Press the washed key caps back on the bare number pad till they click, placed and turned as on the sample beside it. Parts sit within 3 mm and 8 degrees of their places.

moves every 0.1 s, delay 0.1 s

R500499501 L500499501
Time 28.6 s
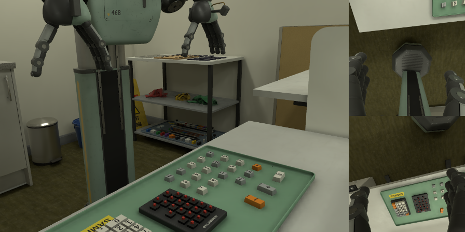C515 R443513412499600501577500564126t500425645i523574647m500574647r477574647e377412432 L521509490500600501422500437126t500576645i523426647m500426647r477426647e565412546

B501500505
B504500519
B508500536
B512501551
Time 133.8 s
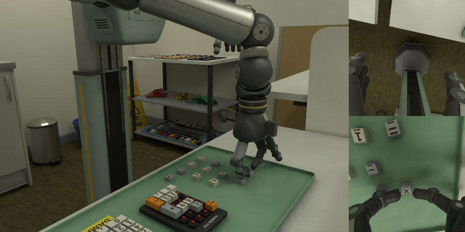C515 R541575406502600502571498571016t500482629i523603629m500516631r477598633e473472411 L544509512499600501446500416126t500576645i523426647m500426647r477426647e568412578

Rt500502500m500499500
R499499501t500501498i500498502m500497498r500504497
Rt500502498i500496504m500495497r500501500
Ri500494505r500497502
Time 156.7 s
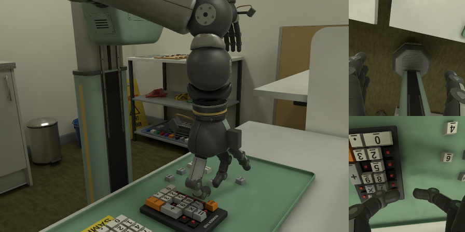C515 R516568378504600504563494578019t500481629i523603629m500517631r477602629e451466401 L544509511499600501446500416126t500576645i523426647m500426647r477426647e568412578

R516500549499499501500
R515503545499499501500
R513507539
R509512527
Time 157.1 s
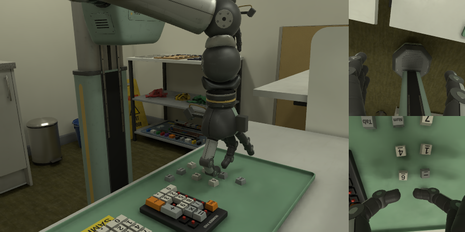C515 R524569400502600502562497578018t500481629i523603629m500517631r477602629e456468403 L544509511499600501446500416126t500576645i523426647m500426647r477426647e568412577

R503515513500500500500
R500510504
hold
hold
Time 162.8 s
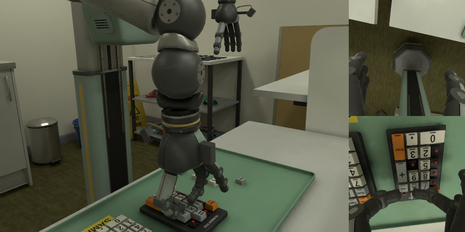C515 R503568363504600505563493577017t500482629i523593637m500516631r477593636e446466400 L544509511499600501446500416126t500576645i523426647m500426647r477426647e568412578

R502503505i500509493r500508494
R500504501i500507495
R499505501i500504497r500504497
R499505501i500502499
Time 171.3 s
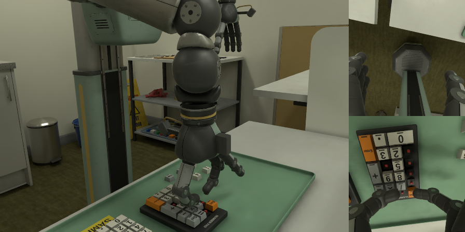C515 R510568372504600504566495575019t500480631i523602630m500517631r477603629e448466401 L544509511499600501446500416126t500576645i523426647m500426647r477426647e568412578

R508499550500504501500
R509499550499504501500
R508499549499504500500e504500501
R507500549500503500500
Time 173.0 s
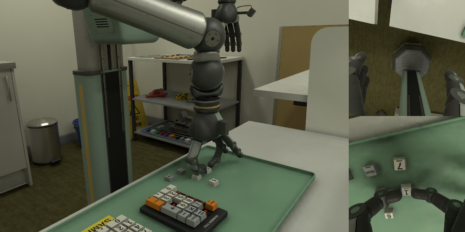C515 R517576413502600501572498569011t500484630i523602630m500513631r477603629e450472402 L544509511499600501446500416126t500576645i523426647m500426647r477426647e568412577

Rt500502498i500495505m500495497r500496504
Ri500494505r500493506
R500498501i500493505r500493506
R500490501t500503499i500495504m500495498r500494505
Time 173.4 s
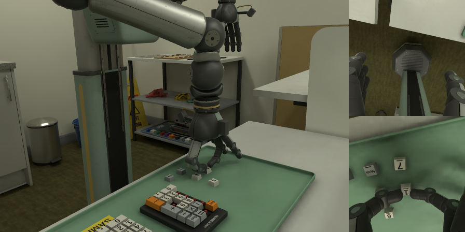C515 R517575413502600501572498569010t500485629i523598633m500512630r477599632e450472402 L544509511499600501446500416126t500576645i523426647m500426647r477426647e568412577

R498481498t500503498i500498502r500495504
R491479486500498500500
R483481472500497501500
R478488461500496500500e479490495
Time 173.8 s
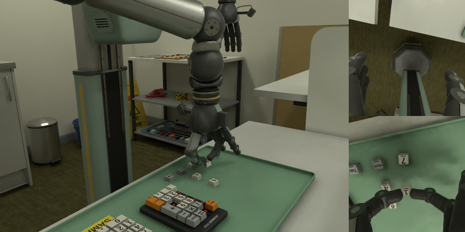C515 R516569410502600501571498570010t500485629i523592638m500512631r477593637e447469401 L544509512499600501446500416126t500576645i523426647m500426647r477426647e568412577

R474496455500495500500i500499501r500499501e478491496
R474499454500495501500
R477499459499495501500
R482501469499496500500
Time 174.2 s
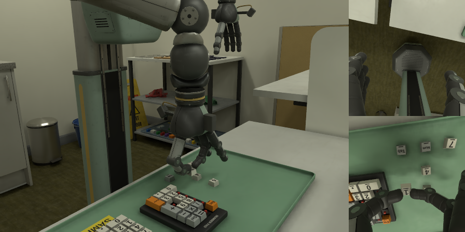C515 R505567391501600502566498575010t500485629i523592638m500512631r477591638e438465399 L544509511499600501446500416126t500576645i523426647m500426647r477426647e568412577

R487502478
R493501489
hold
R500499501
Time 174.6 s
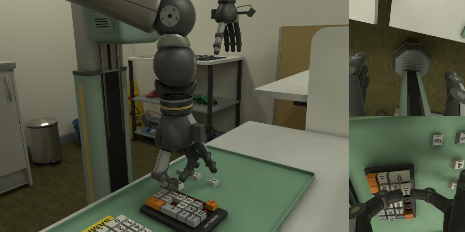C515 R499568381501600502564498577010t500485629i523590639m500512631r477591639e434465399 L544509511499600501446500416126t500576645i523426647m500426647r477426647e568412577

hold
hold
R500501502500499500500
R500502502
R500503501500499500500
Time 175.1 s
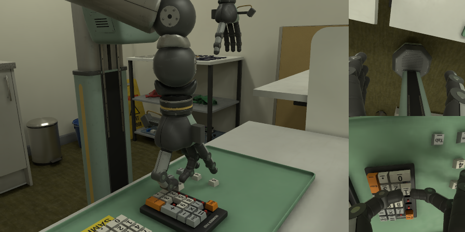C515 R499568381501600501563498578010t500485629i523590639m500512631r477591639e435465399 L544509511499600501446500416126t500576645i523426647m500426647r477426647e568412577

R500504501
R500503501
R500501501
hold
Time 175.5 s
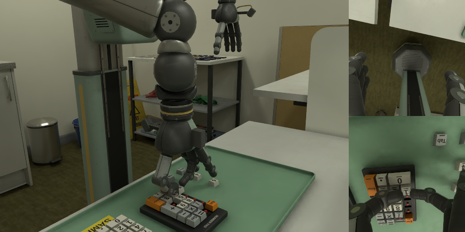C515 R499570381501600502563498578010t500485629i523590639m500512631r477591639e435466399 L544509511499600501446500416126t500576645i523426647m500426647r477426647e568412577

hold
hold
R500499501500500499500t500502499m500497498
Rt500499500m500499500
Rm500501500
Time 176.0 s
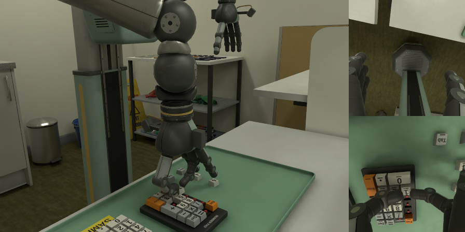C515 R500570381502600502563498578010t500485629i523590639m500512631r477591639e435466399 L544509511499600501446500416126t500576645i523426647m500426647r477426647e568412577

R499497502501500500500
R499494501502500498500t500498500m500503500
R500492501503501497500t500497500i500506495m500505500r500506495
R504494508i500505496m500504500
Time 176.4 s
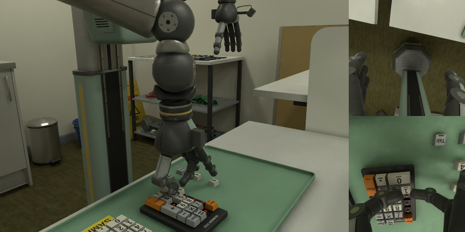C515 R500570381503600503563496578012t500484629i523590639m500513631r477591639e434466399 L544509511499600501446500416126t500576645i523426647m500426647r477426647e568412577

R508498513r500507494
R506502510i500510492r500507494
R502503504r500506495
R500504502
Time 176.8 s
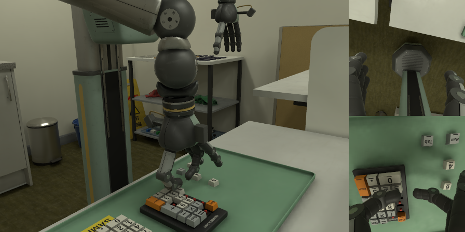C515 R502569384504600505563493577018t500482629i523593637m500517631r477598633e434466399 L544509511499600501446500416126t500576645i523426647m500426647r477426647e568412577

R499505501
R499506501i500502498
R499506502i500502498
R500505502
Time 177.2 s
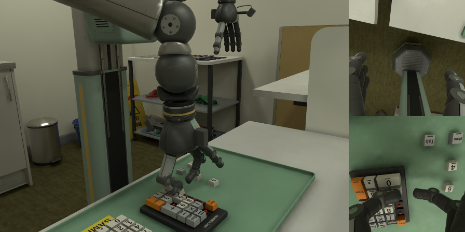C515 R502571384504600505563493577017t500482627i523601631m500517631r477602630e435467399 L544509511500600501446500416126t500576645i523426647m500426647r477426647e568412577

Rt500498503
R500504502
hold
R500502503t500497504
R500495505t500497505
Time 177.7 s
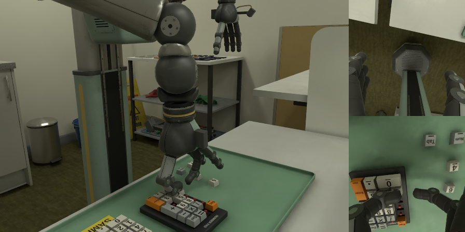C515 R502571384504600504563494577017t500482627i523601631m500517631r477602630e435467399 L544509512499600501446500416126t500576645i523426647m500426647r477426647e568412577

R501489511501501500500
R504490527500504500500t500498503e500495499
R507493543499506501500t500501499
R508496552498506501500i500503497
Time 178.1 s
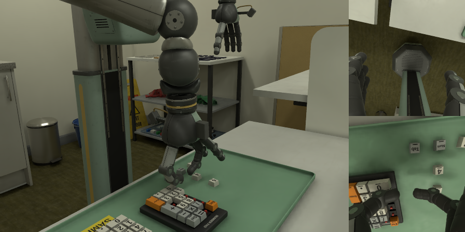C515 R503568392504600504566494575020t500479631i523601631m500517631r477602630e434466399 L544509511499600501446500416126t500576645i523426647m500426647r477426647e568412577

R509499554499507501500t500502498
R508503552499507502500
R507506545499506501500
R505513531500504500500
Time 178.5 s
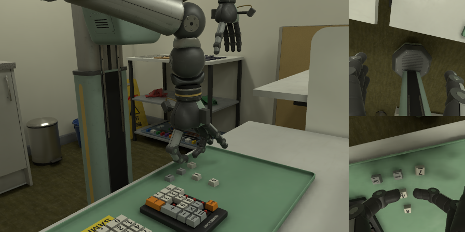C515 R508569416502600501574497567018t500481630i523601631m500517631r477602630e440469400 L544509511499600501446500416126t500576645i523426647m500426647r477426647e568412577

R501517516e513507503
R499511506e509503502
R500503502500500500500e504502501
hold
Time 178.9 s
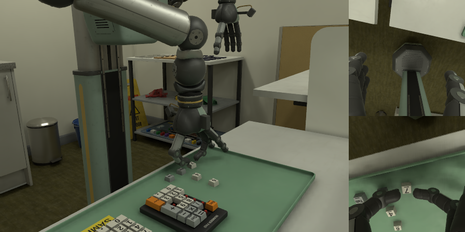C515 R508574420502600502575498566018t500481629i523601631m500517631r477602630e443471400 L544509511499600501446500416126t500576645i523426647m500426647r477426647e568412577

hold
R500501501500498500500t500502500i500502498m500498500
R500503501500497500500t500505500m500495500
R500503501m500495500
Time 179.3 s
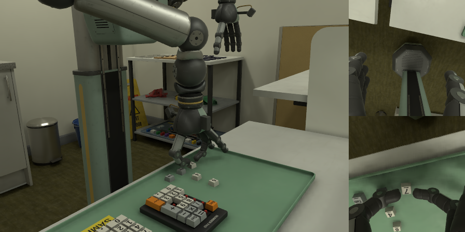C515 R508575420502600502574498567017t500482630i523600631m500516631r477602630e443471400 L544509511499600501446500416126t500576645i523426647m500426647r477426647e568412577

Rt500502500m500498500
Rt500501498i500502498m500497498r500499501
Rt500502498i500498501m500495497r500494505
R499499500i500496503
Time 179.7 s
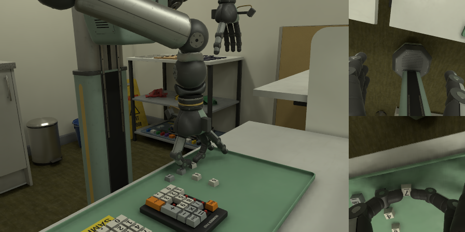C515 R508576420502600502573498568010t500485629i523599632m500513630r477602630e444471401 L544509511499600501446500416126t500576645i523426647m500426647r477426647e568412577

R499497500t500503498i500495504r500494505
R499490501i500497502r500494505
R500483498m500495498r500493505
R500480486500498500500
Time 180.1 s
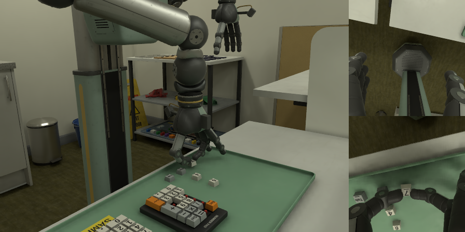C515 R508573420502600502574498568010t500485629i523591639m500512630r477594636e443471400 L544509511499600501446500416126t500576645i523426647m500426647r477426647e568412577

R499480472499497500500i500502499
R499487460499497500500t500503499r500496502
R498495452500496501500
R498499449500495501500r500496502
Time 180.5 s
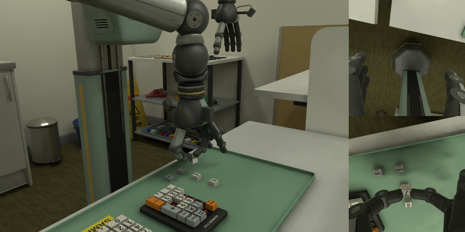C515 R508567406501600501571498571010t500485629i523590639m500512630r477588640e440467399 L544509512499600501446500416126t500576645i523426647m500426647r477426647e568412577

R498499449499495500500r500495502e504495500
R498499453499496500500
R498499458499496500500
R498501468499497500500
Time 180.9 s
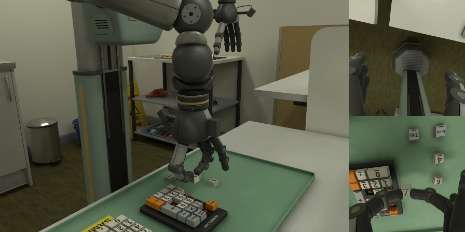C515 R507567381501600502565498576010t500485629i523591638m500512630r477582643e442465400 L544509511499600501446500416126t500576645i523426647m500426647r477426647e568412578

R499502477499498500500
R499501488
R500499498
R500499501500500500500
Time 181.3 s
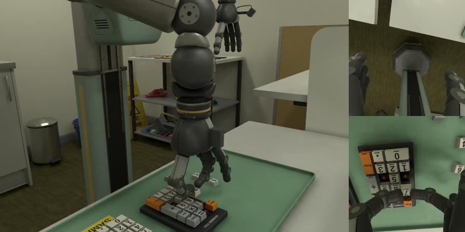C515 R507568375501600501563499577010t500485629i523591638m500512630r477582643e444466400 L544509511499600501446500416126t500576645i523426647m500426647r477426647e568412578

hold
hold
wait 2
R499500502
R499502502500499500500
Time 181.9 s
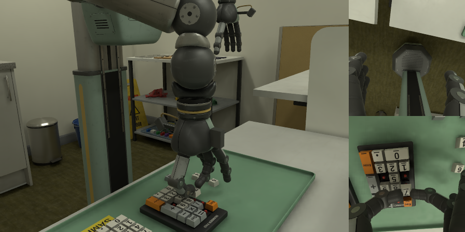C515 R507568375501600501563498577010t500485629i523591638m500512630r477582643e444466400 L544509511499600501446500416126t500576645i523426647m500426647r477426647e568412578

R499503501
R500504501
R500503501
R500501502
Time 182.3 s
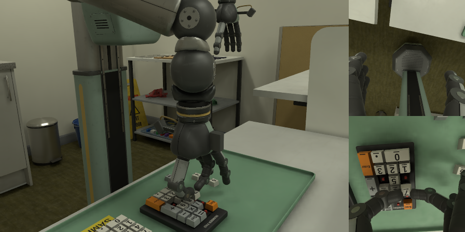C515 R507570375501600502563498578010t500485629i523591638m500512630r477582643e444467400 L544509511499600501446500416126t500576645i523426647m500426647r477426647e568412578

hold
R500499501
hold
hold
Rt500502498m500497498
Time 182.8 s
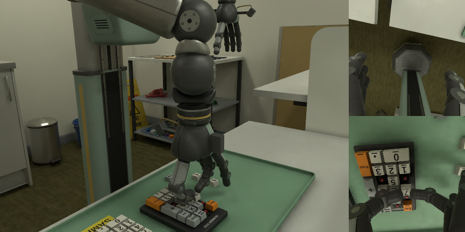C515 R507570375501600502563498578010t500485629i523591638m500512630r477582643e445467400 L544509511499600501446500416126t500576645i523426647m500426647r477426647e568412578

R499499501500500499500t500501500m500499500
R499498501t500499500m500501500
R499497502501500499500
R500494502502500498500t500498500m500502500
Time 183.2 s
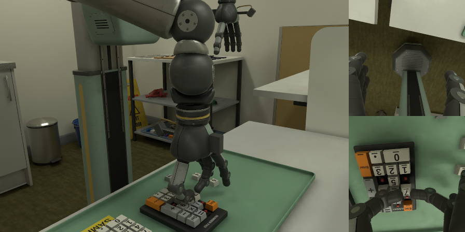C515 R507570375502600502563497578010t500485629i523591638m500512630r477582643e444467400 L544509511499600501446500416126t500576645i523426647m500426647r477426647e568412578

R500493502503501497500t500496500i500505496m500504500r500509495
R505495507t500497500i500507495r500515491
R508498512i500507494r500515491
R507501510i500507494r500511492
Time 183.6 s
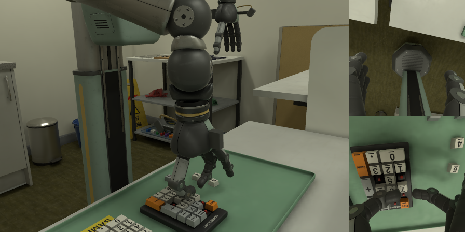C515 R509569377505600505563493577017t500482629i523597634m500516630r477595635e443467400 L544509511500600501446500416126t500576645i523426647m500426647r477426647e568412578

R502503504i500504497r500507495
R500504501i500503498
R499505501i500504496r500503498
R499505501
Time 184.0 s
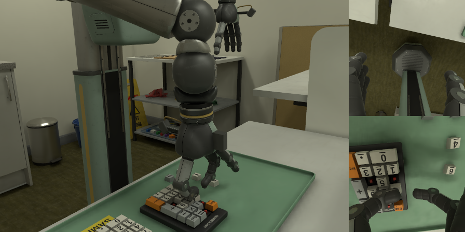C515 R510570378505600505563493577018t500481629i523600632m500517630r477602630e444467400 L544509511499600501446500416126t500576645i523426647m500426647r477426647e568412578

R499506502i500504496
R499506502i500504496
Ri500504496
Rt500498503r500502498
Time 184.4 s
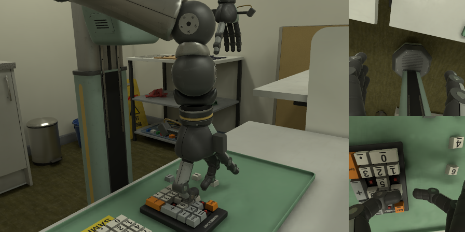C515 R509571378505600504563494577016t500483627i523599633m500517630r477601631e444468400 L544509512499600501446500416126t500576645i523426647m500426647r477426647e568412577

Rt500498504
R500503503
R500496505t500497505i500504496
R502489509501501500500
R509490521500503501500
R516494534498504501500t500501499i500504496e511496502
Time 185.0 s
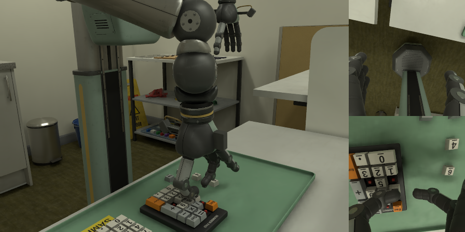C515 R510569380504600505564494576019t500480631i523598633m500517630r477601631e444467400 L544509511499600501446500416126t500576645i523426647m500426647r477426647e568412578

R518501540498505502500
R517505537498505502500
R512512526499503501500t500501499
R505516512i500504496
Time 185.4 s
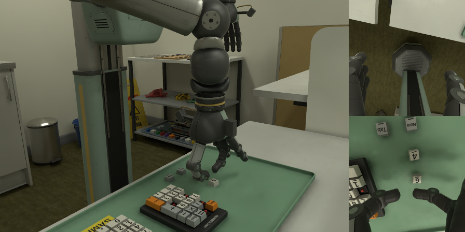C515 R518570396502600502569498572018t500481630i523598633m500517630r477601631e451469402 L544509512499600501446500416126t500576645i523426647m500426647r477426647e568412577

R501511504500501500500
hold
R499499501
Ri500504496
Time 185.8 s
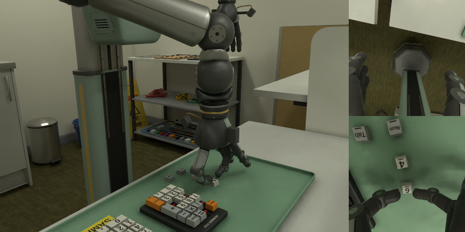C515 R519574397501600502570498571018t500481629i523598633m500517630r477601631e452470402 L544509511499600501446500416126t500576645i523426647m500426647r477426647e568412577

Rt500502499i500505496m500498500r500502498
R500501501500502500500t500505499m500495500
R500503502500503500500
R500502502t500504500
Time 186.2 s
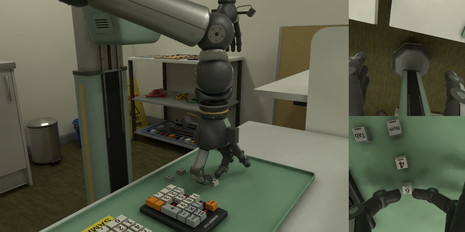C515 R519575397502600502571498570013t500483629i523600631m500514631r477600631e452471402 L544509511499600501446500416126t500576645i523426647m500426647r477426647e568412577

Rt500500499m500498499r500502498
Rt500502498i500498501m500495497r500499500
Ri500495504r500496503
Ri500493505m500495498r500495504
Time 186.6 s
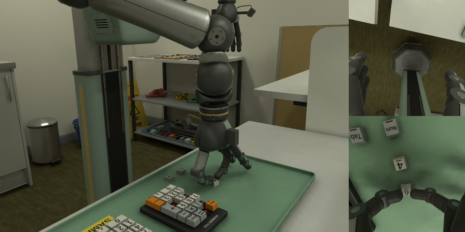C515 R519575397502600502572498569010t500485628i523599632m500512630r477598633e452471402 L544509511499600501446500416126t500576645i523426647m500426647r477426647e568412577

R499498501t500503499i500496503r500497502
R499490501i500498501r500499501
R498482498
R490479488500499500500
